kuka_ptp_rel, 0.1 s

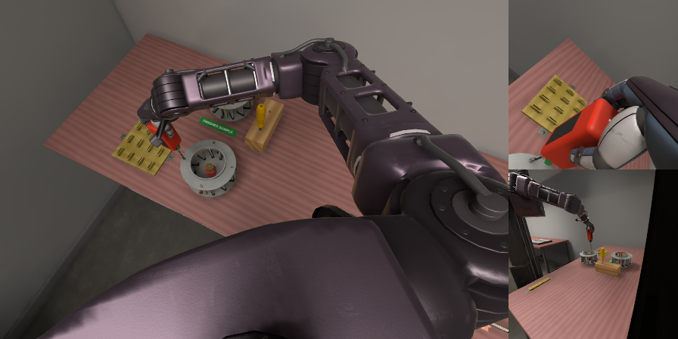R joints 68 19 -90 99 40 -59 46, 486 88 283, 4 -1 -100, 73 68 2, 36, tips 14 14 104, 18 62 105, 3 63 105, -10 61 102, -23 59 92. Torso joints 910. Base. Head -20 67. Camera 104 -21 787, 37 -13 -92, -34 -94 0

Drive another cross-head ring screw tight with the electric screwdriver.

PTP_REL {A1 -0.13, A2 -0.01, A3 0.06, A4 -0.06, A5 -0.15, A6 -0.13, A7 0.32}
GRIP(20.5)
